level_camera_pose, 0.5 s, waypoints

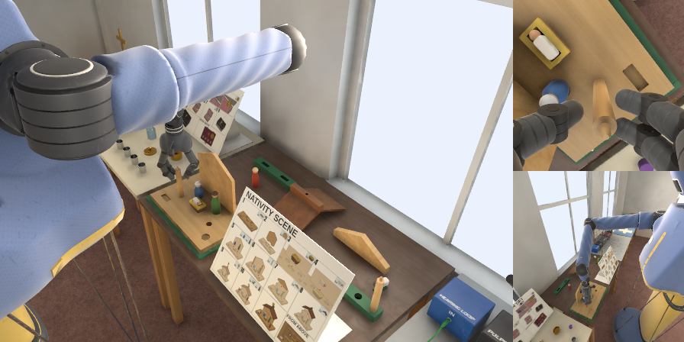R -284 913 1213, -3 100 2, -99 -3 12, 29, tips 0 -26 176, 15 25 178, -15 25 178. Base. Camera 1048, 0 60 80, 100 1 0
R429728553497600502401497512029t500500500i500500500m500500500 B500500500

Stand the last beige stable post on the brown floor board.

R429723553497600502401497512029t500499500m500501500
